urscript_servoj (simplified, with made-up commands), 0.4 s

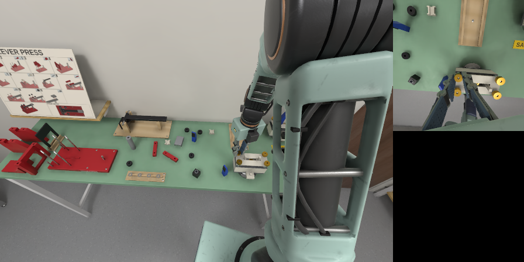R joints -38 25 -27 124 20 35 143, 411 95 120, 0 0 -100, 55 -84 0, 20. Torso joints 430. Base. Camera -6 157 712, 61 18 -77, 29 -96 0
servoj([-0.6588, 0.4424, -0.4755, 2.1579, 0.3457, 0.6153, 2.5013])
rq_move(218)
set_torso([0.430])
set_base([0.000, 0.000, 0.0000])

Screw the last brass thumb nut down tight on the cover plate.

servoj([-0.6600, 0.4428, -0.4772, 2.1578, 0.3473, 0.6156, 2.5084])
rq_move(193)
